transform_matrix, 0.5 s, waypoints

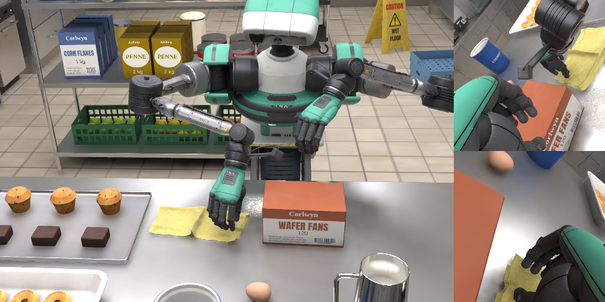R 566 -122 38, 1 -2 -100, 95 -30 2, 26, tips 15 26 124, 21 67 125, 4 68 125, -13 67 122, -28 70 109. L 448 67 197, 9 -10 -99, -73 67 -14, 26, tips 15 -26 124, 21 -67 125, 4 -68 125, -13 -68 122, -27 -70 109. Camera 1702 -12 872, -87 -9 -48, -8 100 -4
right matrix: 0.301 0.954 0.013 0.566 0.954 -0.300 -0.018 -0.122 -0.013 0.018 -1.000 0.038; gripper: 0.026; thumb: 0.015 0.026 0.124; index: 0.021 0.067 0.125; middle: 0.004 0.068 0.125; ring: -0.013 0.067 0.122; little: -0.028 0.070 0.109
left matrix: -0.673 -0.734 0.094 0.448 -0.739 0.666 -0.099 0.067 0.010 -0.136 -0.991 0.197; gripper: 0.026; thumb: 0.015 -0.026 0.124; index: 0.021 -0.067 0.125; middle: 0.004 -0.068 0.125; ring: -0.013 -0.068 0.122; little: -0.027 -0.070 0.109

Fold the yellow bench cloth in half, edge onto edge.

right matrix: 0.242 0.962 0.128 0.578 0.970 -0.238 -0.047 -0.112 -0.014 0.136 -0.991 0.041; gripper: 0.043; thumb: 0.015 0.017 0.124; index: 0.021 0.077 0.125; middle: 0.004 0.077 0.125; ring: -0.013 0.078 0.122; little: -0.028 0.079 0.109
left matrix: -0.673 -0.734 0.094 0.448 -0.740 0.666 -0.099 0.067 0.010 -0.136 -0.991 0.197; index: 0.021 -0.068 0.125; ring: -0.013 -0.067 0.121
